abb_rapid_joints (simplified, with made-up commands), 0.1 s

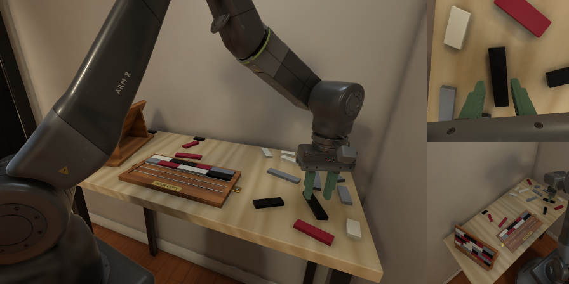R joints 34 44 77 0 58 118, 480 -360 37, 0 0 -100, -47 88 0, 35. Torso joints 408. Base. Camera -20 -363 342, 80 47 -37, 51 -86 0
MoveAbsJ [33.8,44.3,77.0,-0.1,58.4,118.2], v10, fine, tool0;
g_MoveTo 34.9;
Set_torso [407.8];
Set_base [0.0,0.0,0.0];

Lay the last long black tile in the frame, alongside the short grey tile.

MoveAbsJ [33.7,45.4,78.0,0.0,56.4,118.8], v150, fine, tool0;
Set_base [0.0,0.1,0.0];
